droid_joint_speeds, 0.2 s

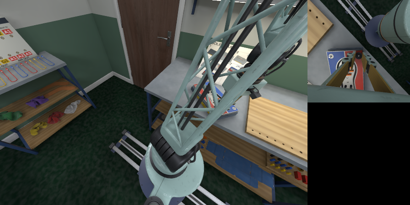R joints 110 10 145 0 25 122, -108 -376 85, 0 0 -100, 78 62 0, 26. Torso joints 21. Base. Camera 23 147 595, 36 -52 -77, -83 -56 0

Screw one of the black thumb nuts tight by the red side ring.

[0.00, 0.00, 0.00, 0.01, 0.01, 1.49, 1.00, 0.000, 0.000, 0.000, 0.00]
